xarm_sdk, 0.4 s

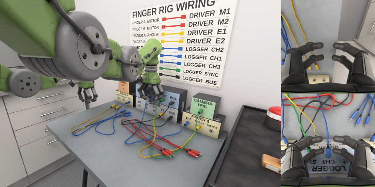R 638 -4 105, 0 -1 -100, 1 100 -1, 23, tips 19 -19 131, 18 19 131, -18 19 131, -18 -19 131. L 465 311 60, 0 0 -100, 1 100 0, 21, tips 18 18 131, 18 -19 130, -18 -18 131, -18 18 131. Base. Camera 86 -402 370, 73 61 -32, 65 -76 1
right.set_servo_cartesian([638.0, -4.2, 104.7, -179.7, 0.1, 179.4])
right.set_gripper_position(153)
right.move_thumb(18.7, -19.4, 130.9)
right.move_index(18.4, 19.4, 131.0)
right.move_middle(-18.4, 18.7, 130.9)
right.move_ring(-18.4, -18.7, 130.8)
left.set_servo_cartesian([465.5, 311.2, 59.9, 179.9, -0.2, 179.6])
left.set_gripper_position(142)
left.move_thumb(18.5, 18.4, 130.9)
left.move_index(18.4, -18.6, 130.4)
left.move_middle(-18.4, -17.9, 130.6)
left.move_ring(-18.4, 17.8, 130.6)
base.move(0.0, 0.0, 0.0)

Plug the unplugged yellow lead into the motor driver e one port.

right.set_servo_cartesian([636.8, -4.2, 106.7, -179.7, 0.1, 179.5])
right.set_gripper_position(139)
right.move_thumb(18.7, -18.7, 131.0)
right.move_index(18.4, 18.7, 130.8)
right.move_middle(-18.4, 18.0, 130.6)
right.move_ring(-18.4, -18.3, 130.8)
left.set_servo_cartesian([467.3, 309.9, 60.1, 179.9, -0.2, 179.6])
left.set_gripper_position(143)
left.move_index(18.4, -18.5, 130.5)
left.move_middle(-18.4, -17.8, 130.7)
left.move_ring(-18.4, 17.7, 130.6)
base.move(-0.1, 0.0, 0.0)
